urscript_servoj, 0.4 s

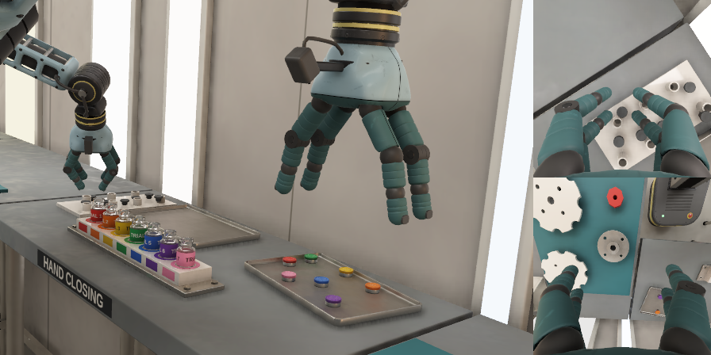R joints 50 115 -46 114 107 -90 -85, 315 -495 214, 0 0 -100, 0 100 0, 112, tips 19 -66 131, 19 66 131, -19 66 131, -19 -66 131. L joints 101 52 -121 93 -109 69 10, 550 353 51, 24 31 -92, 79 -61 0, 27, tips 19 22 131, 19 -21 131, -19 -22 131, -19 22 131. Torso joints 711. Base. Camera -165 -859 332, 70 69 -18, 71 -70 7
servoj([0.8719, 2.0074, -0.7991, 1.9818, 1.8723, -1.5685, -1.4864]) # right
rq_move(0) # right
set_thumb([0.019, -0.066, 0.131]) # right
set_index([0.019, 0.066, 0.131]) # right
set_middle([-0.019, 0.066, 0.131]) # right
set_ring([-0.019, -0.066, 0.131]) # right
servoj([1.7552, 0.9087, -2.1102, 1.6270, -1.9044, 1.2126, 0.1714]) # left
rq_move(194) # left
set_thumb([0.019, 0.022, 0.131]) # left
set_index([0.019, -0.021, 0.131]) # left
set_middle([-0.019, -0.022, 0.131]) # left
set_ring([-0.019, 0.022, 0.131]) # left
set_torso([0.711])
set_base([0.000, 0.000, 0.0000])

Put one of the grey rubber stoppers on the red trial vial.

servoj([1.7226, 0.8939, -2.1162, 1.6026, -1.9189, 1.1830, 0.1813]) # left
rq_move(193) # left
set_base([0.000, 0.000, 0.0001])
